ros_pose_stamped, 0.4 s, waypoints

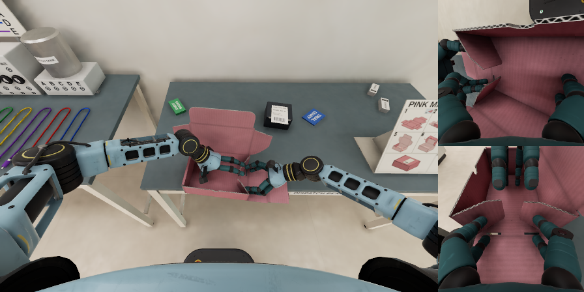R 402 -123 839, 10 81 -57, 99 -12 1, 73, tips 18 -46 131, 19 44 134, -19 46 131, -19 -45 131. L 419 -21 852, -7 -55 -84, 9 83 -55, 112, tips 18 83 120, 19 -82 121, -19 -83 121, -19 83 120. Base. Head 0 55. Camera 119 -2 1463, 58 0 -82, 0 -100 0
right_pose: {position: {x: 0.4021, y: -0.1227, z: 0.8391}, orientation: {x: -0.662, y: -0.590, z: -0.348, w: 0.303}}
right_gripper: {position: 0.0730}
right_thumb: {thumb_x: 0.0184, thumb_y: -0.0456, thumb_z: 0.1308}
right_index: {index_x: 0.0186, index_y: 0.0435, index_z: 0.1345}
right_middle: {middle_x: -0.0186, middle_y: 0.0458, middle_z: 0.1308}
right_ring: {ring_x: -0.0186, ring_y: -0.0454, ring_z: 0.1309}
left_pose: {position: {x: 0.4186, y: -0.0208, z: 0.8520}, orientation: {x: -0.053, y: -0.957, z: 0.286, w: 0.019}}
left_gripper: {position: 0.1117}
left_thumb: {thumb_x: 0.0179, thumb_y: 0.0831, thumb_z: 0.1203}
left_index: {index_x: 0.0186, index_y: -0.0822, index_z: 0.1207}
left_middle: {middle_x: -0.0186, middle_y: -0.0830, middle_z: 0.1205}
left_ring: {ring_x: -0.0186, ring_y: 0.0827, ring_z: 0.1205}
base: {forward: 0.0000, left: 0.0000, turn_left: 0.000}
head: {pan: 0.001, tilt: 0.960}

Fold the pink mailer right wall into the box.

right_pose: {position: {x: 0.4037, y: -0.1241, z: 0.8383}, orientation: {x: -0.663, y: -0.590, z: -0.348, w: 0.303}}
right_thumb: {thumb_x: 0.0175, thumb_y: -0.0455, thumb_z: 0.1308}
right_middle: {middle_x: -0.0186, middle_y: 0.0459, middle_z: 0.1307}
right_ring: {ring_x: -0.0186, ring_y: -0.0455, ring_z: 0.1308}
left_pose: {position: {x: 0.4121, y: -0.0357, z: 0.8179}, orientation: {x: -0.056, y: -0.980, z: 0.189, w: 0.029}}
left_thumb: {thumb_x: 0.0189, thumb_y: 0.0830, thumb_z: 0.1203}
left_index: {index_x: 0.0186, index_y: -0.0831, index_z: 0.1200}
left_middle: {middle_x: -0.0186, middle_y: -0.0835, middle_z: 0.1205}
left_ring: {ring_x: -0.0186, ring_y: 0.0887, ring_z: 0.1168}
base: {forward: -0.0001, left: 0.0001, turn_left: 0.000}
head: {pan: 0.003, tilt: 0.959}
